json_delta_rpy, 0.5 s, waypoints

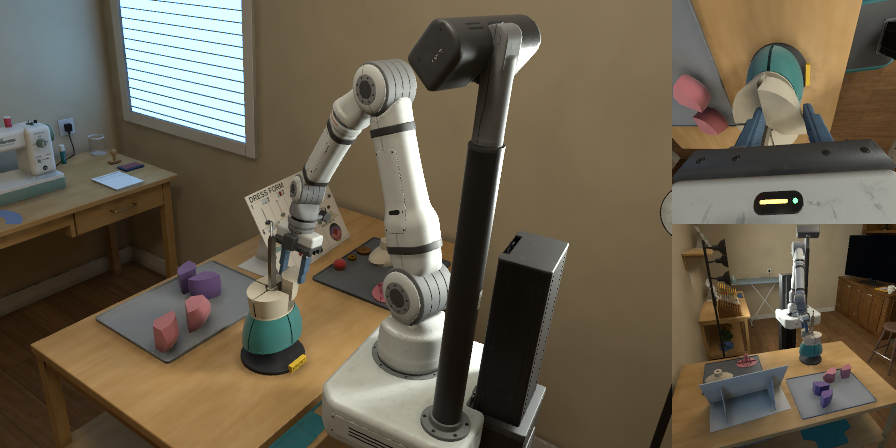R 430 -91 241, 8 16 -98, -100 6 -7, 48. Base. Camera -305 964 977, 46 -78 -42, -86 -52 4

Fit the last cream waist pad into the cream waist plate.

{"arm": {"position": {"x": 6.9, "y": 5.2, "z": -13.7}, "rotation": {"roll": 0.0, "pitch": 0.0, "yaw": 0.5}, "grip": 0.38}, "base": {"forward": -0.1, "left": 0.0, "turn_left": 0.0}}
